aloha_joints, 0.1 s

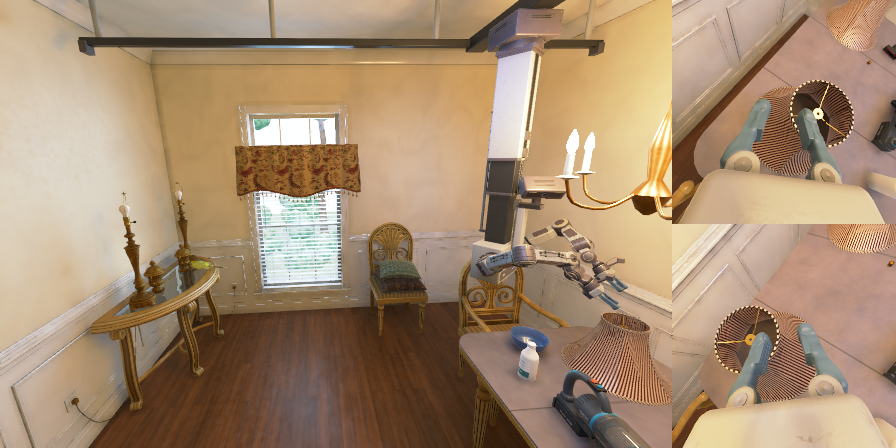R joints 131 33 60 107 50 18 153, 523 -142 370, 79 12 -60, 16 -99 1, 30. L joints 130 24 60 102 47 14 155, 529 89 370, 77 -18 -61, -23 -97 -1, 30. Torso joints 511. Base. Camera 565 -1730 1006, -74 63 -24, 66 76 -2
[2.275, 0.411, 1.041, 1.774, 0.824, 0.252, 2.697, 0.42, 2.282, 0.574, 1.049, 1.869, 0.881, 0.311, 2.667, 0.41, 0.511, 0.000, 0.000, 0.000]

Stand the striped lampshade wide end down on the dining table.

done
